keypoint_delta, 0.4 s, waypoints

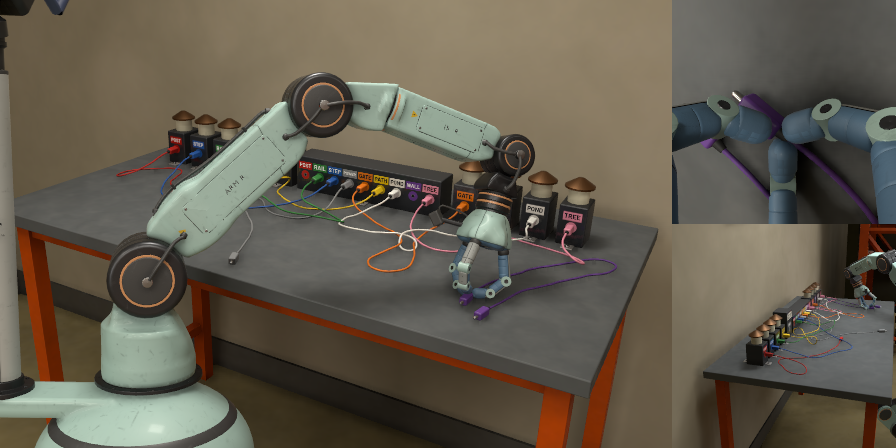R 239 578 1122, -25 88 -40, 48 48 74, 9, tips 0 -17 129, 8 3 133, -10 5 131. Base. Camera 582, 1 37 93, 100 -2 0

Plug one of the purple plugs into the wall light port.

R500487499504505507496497494t500504500i490496493m509496495 B500500500
